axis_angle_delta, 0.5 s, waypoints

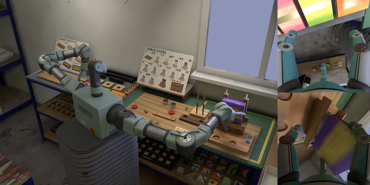R 573 -550 178, 75 18 -64, 62 16 77, 137, tips 0 -70 149, 70 35 146, -72 36 145. L 243 459 190, 0 0 -100, 48 -88 0, 142, tips 0 82 147, 71 -41 147, -71 -41 147. Base. Camera -698 -1177 1131, 57 65 -50, 74 -68 -3

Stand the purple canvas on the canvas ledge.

right position: 0.5 0.2 -1.6; rotation: 0.23 -0.97 -0.02 0.5; gripper: 12.2; thumb: 0.0 0.0 0.0; index: -1.2 -0.2 0.3; middle: 1.1 -0.1 0.4
left position: 0.0 0.0 0.0; rotation: -1.00 -0.06 -0.04 0.1
base: 0.0 0.0 0.0
